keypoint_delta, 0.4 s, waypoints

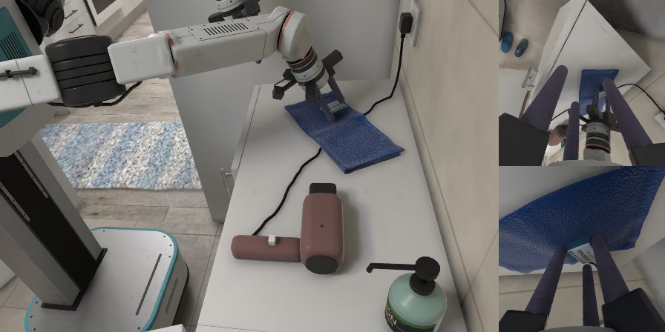R 134 519 786, 40 90 15, -72 21 66, 48. L -38 404 899, 29 96 -3, 76 -21 61, 65. Camera 563, -9 65 75, 99 13 0

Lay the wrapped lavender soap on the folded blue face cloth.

R501512499498500504507499496 L499500499501499501501499501
